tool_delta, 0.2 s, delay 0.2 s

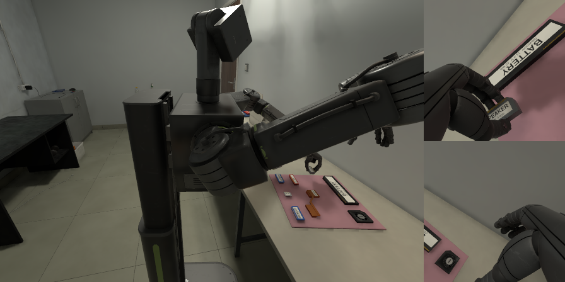R 504 254 572, 0 100 0, 100 0 3, 81, tips 13 -10 103, 18 89 104, 3 90 105, -11 90 102, -24 88 86. L 487 500 793, 0 100 0, -100 0 2, 19, tips 13 -22 104, 20 -53 106, 5 -54 105, -8 -33 50, -18 -33 45. Base. Camera 572, 0 41 91, 100 -1 0

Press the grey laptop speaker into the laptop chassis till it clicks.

R500500500500500500500 L500500498500500500485t502481494i498511496m500508496r500499499l500499499
